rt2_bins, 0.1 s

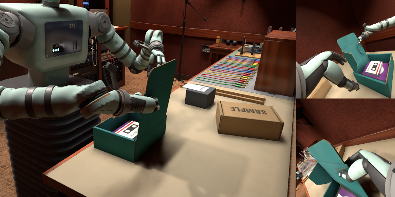R 555 -118 1017, -31 92 -26, 94 26 -20, 2, tips 12 26 104, 18 41 104, 4 42 104. L 426 132 1018, 9 -53 -84, -80 46 -37, 69, tips 13 1 104, 18 -80 105, 3 -80 105. Base. Camera 872 -693 1278, -46 81 -36, 86 51 4

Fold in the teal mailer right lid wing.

0 128 128 128 128 128 128 255 128 128 128 128 128 128 128 128 128 150 124 135 126 143 140 36 128 128 128 128 128 128 128 128 128 128 128 128
